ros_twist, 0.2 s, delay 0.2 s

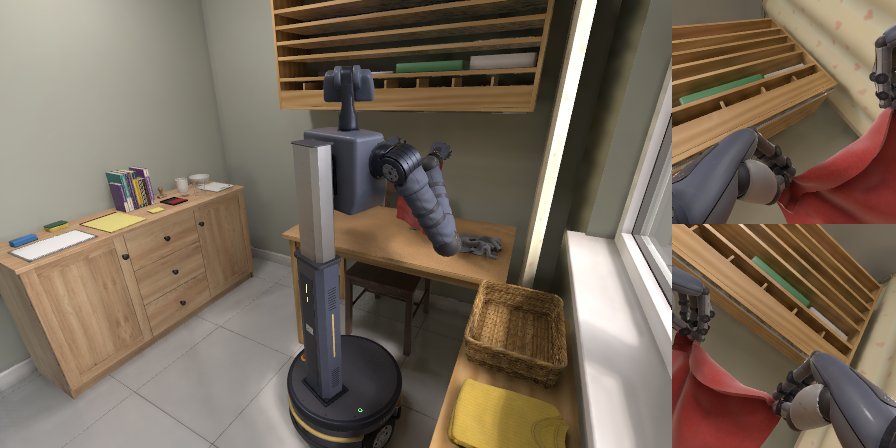R 517 -62 472, 79 32 -53, 49 20 85, 0, tips 14 38 124, 21 50 126, 4 50 127, -13 47 122, -28 49 109. L 528 130 471, 82 -22 -53, -51 14 -85, 0, tips 13 -44 122, 22 -50 125, 3 -55 126, -13 -47 122, -28 -49 109. Base. Camera -761 -918 788, 58 72 -39, 77 -64 -3

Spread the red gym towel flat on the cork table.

right_twist: {linear: {x: 0.000, y: 0.000, z: 0.000}, angular: {x: 0.00, y: 0.00, z: 0.00}}
right_gripper: {position: 0.000}
right_thumb: {thumb_x: 0.000, thumb_y: 0.000, thumb_z: 0.000}
right_index: {index_x: 0.000, index_y: 0.000, index_z: 0.000}
right_middle: {middle_x: 0.000, middle_y: 0.000, middle_z: 0.000}
right_ring: {ring_x: 0.000, ring_y: 0.000, ring_z: 0.000}
right_little: {little_x: 0.000, little_y: 0.000, little_z: 0.000}
left_twist: {linear: {x: -0.002, y: 0.002, z: 0.000}, angular: {x: 0.00, y: 0.00, z: 0.00}}
left_gripper: {position: 0.000}
left_thumb: {thumb_x: 0.000, thumb_y: 0.000, thumb_z: 0.000}
left_index: {index_x: 0.000, index_y: 0.000, index_z: 0.000}
left_middle: {middle_x: 0.000, middle_y: 0.000, middle_z: 0.000}
left_ring: {ring_x: 0.000, ring_y: 0.000, ring_z: 0.000}
left_little: {little_x: 0.000, little_y: 0.000, little_z: 0.000}
cmd_vel: {linear: {x: 0.014, y: 0.000}, angular: {z: 0.28}}
